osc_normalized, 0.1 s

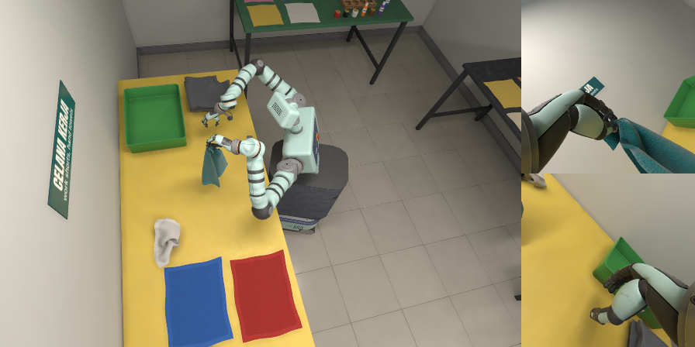R 591 3 160, 0 0 -100, 96 30 0, 40, tips 13 13 104, 18 66 106, 3 66 105. L 511 316 433, 64 -7 -77, -76 9 -64, 0, tips 12 -34 104, 18 -46 105, 3 -44 107. Base. Camera 292 1048 1532, -1 -50 -87, -99 -14 9

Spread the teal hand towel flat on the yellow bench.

[0.000, 0.000, 0.000, 0.000, 0.000, 0.000, 0.01, 0.000, 0.000, 0.000, 0.000, 0.000, 0.000, 0.000, 0.000, 0.000, 0.000, 0.000, 0.000, 0.000, 0.000, 0.000, 1.00, 0.000, 0.000, 0.000, 0.000, 0.000, 0.000, 0.000, 0.000, 0.000, 0.000, 0.000, 0.000]
